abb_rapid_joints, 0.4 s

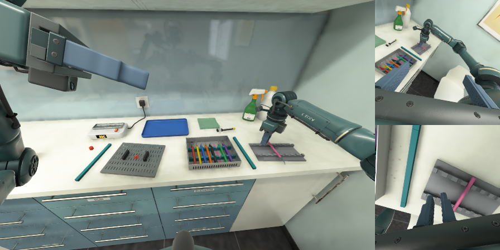R joints 77 48 -69 66 -102 97 -19, 559 -380 77, -1 1 -100, 58 -81 -1, 15. L joints 73 34 -14 126 -76 87 31, 326 73 418, 21 -89 -41, -90 -33 27, 110. Torso joints 422. Base. Head -1 34. Camera 118 -2 469, 83 -2 -55, -3 -100 0
T_ROB_R: MoveAbsJ [77.0,47.8,-68.9,66.3,-102.1,97.0,-19.2], vmax, fine, tool0;
T_ROB_R: g_MoveTo 15.0;
T_ROB_L: MoveAbsJ [72.8,33.6,-13.8,125.9,-75.8,87.3,30.7], vmax, fine, tool0;
T_ROB_L: g_MoveTo 110.0;
Set_torso [421.9];
Set_base [0.0,0.0,0.0];
Set_head [-1.5,33.6];

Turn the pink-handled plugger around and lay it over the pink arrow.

T_ROB_R: MoveAbsJ [76.4,49.0,-67.4,56.8,-103.9,95.2,4.3], vmax, fine, tool0;
Set_base [-0.1,0.1,0.0];
Set_head [-1.3,33.5];
